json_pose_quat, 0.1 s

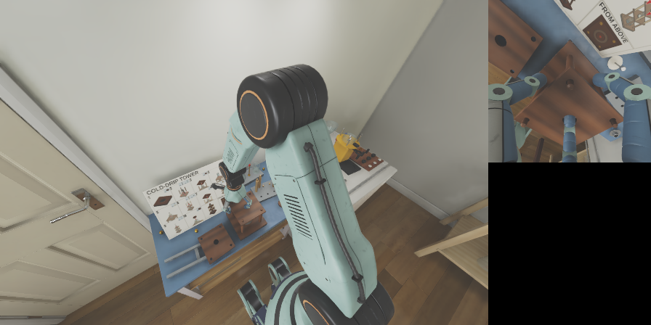R 377 -2 137, -1 -1 -100, 24 -97 1, 72, tips 0 -44 146, 38 22 147, -38 22 146. Base. Camera 44 167 811, 58 -37 -73, -54 -84 0
{"arm": {"position": [0.377, -0.002, 0.137], "rotation": [0.006, 0.992, 0.122, -0.007], "gripper": 0.072, "thumb": [0.000, -0.044, 0.146], "index": [0.038, 0.022, 0.147], "middle": [-0.038, 0.022, 0.146]}, "base": [0.000, 0.000, 0.000]}

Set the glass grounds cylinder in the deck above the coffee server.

{"arm": {"position": [0.377, -0.003, 0.161], "gripper": 0.062, "thumb": [0.000, -0.038, 0.146], "index": [0.034, 0.019, 0.147], "middle": [-0.034, 0.019, 0.146]}}
